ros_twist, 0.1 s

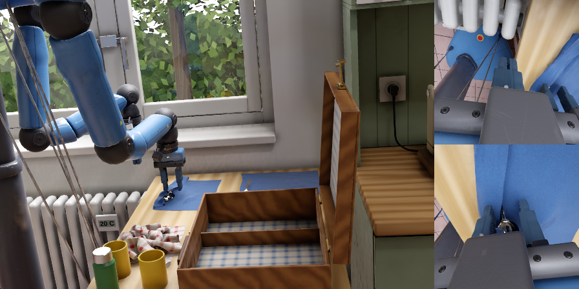R 391 92 31, 0 0 -100, 84 -54 0, 36. L 329 238 99, 0 0 -100, 84 -54 0, 2. Base. Camera -185 -1514 659, 41 87 -28, 89 -45 -10

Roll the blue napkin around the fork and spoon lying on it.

right_twist: {linear: {x: -0.025, y: 0.015, z: 0.000}, angular: {x: 0.00, y: 0.00, z: 0.00}}
right_gripper: {position: 0.036}
left_twist: {linear: {x: 0.000, y: 0.000, z: 0.000}, angular: {x: 0.00, y: 0.00, z: 0.00}}
left_gripper: {position: 0.006}
cmd_vel: {linear: {x: 0.000, y: 0.000}, angular: {z: 0.00}}
